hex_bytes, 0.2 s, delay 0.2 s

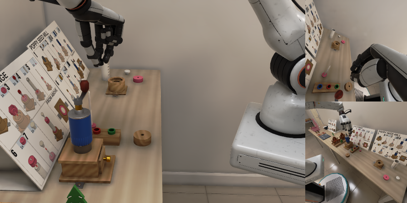R -151 305 883, 5 99 12, 43 -13 89, 6, tips 22 53 176, 34 79 178, 8 82 177, -14 60 80, -31 59 72. Base. Camera 606, 1 45 89, 100 -2 0

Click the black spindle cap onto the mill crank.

7975AE7B58038007E7FFF800800800800800800800800800800800800800800800800800800
